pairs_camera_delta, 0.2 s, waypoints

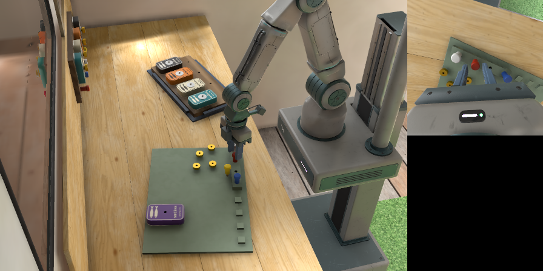R 101 54 1614, 1 75 66, 50 57 -65, 34. Base. Camera 1174, -1 -75 -66

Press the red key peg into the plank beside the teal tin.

position x=+0 y=+11 z=+9 rotation rx=+0.0 ry=-0.1 rz=+0.0 | base forward=+0 left=+0 turn_left=+0.0
